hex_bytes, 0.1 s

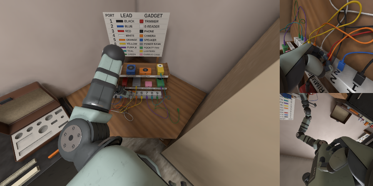R 103 528 -33, 1 -91 42, -94 14 32, 14, tips 15 21 91, 14 58 92, 6 36 62, -9 34 55. L -131 659 488, -21 84 50, -92 -34 17, 0, tips 14 -32 91, 16 -46 92, 5 -37 62, -8 -34 56. Base. Head 39 52. Camera 1510, 0 78 62, 100 0 0

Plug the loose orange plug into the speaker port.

800800800800800800D37800800800800800800800800800800800800800800800800800800FFF8007F480380380E803800800800800800800800800800800800
